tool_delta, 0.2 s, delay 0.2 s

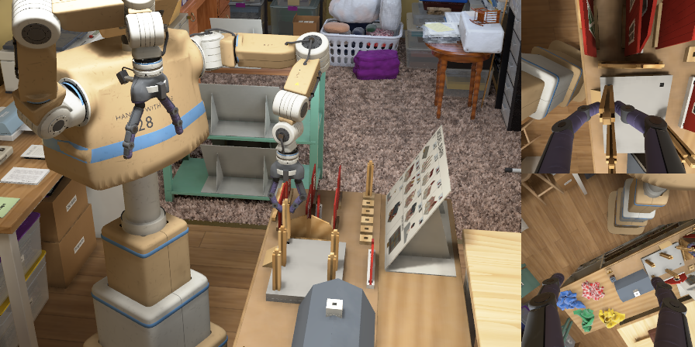R -231 647 1402, 0 100 0, 62 0 78, 126, tips 0 -74 146, 0 74 147. L 58 1031 1775, -1 100 0, 99 1 -15, 14, tips 0 15 146, 0 -16 146. Base. Camera 1181, -1 46 89, 100 1 0

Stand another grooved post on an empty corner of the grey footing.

R500500500 L501503502501500501486t500490496i500516494 B500500500
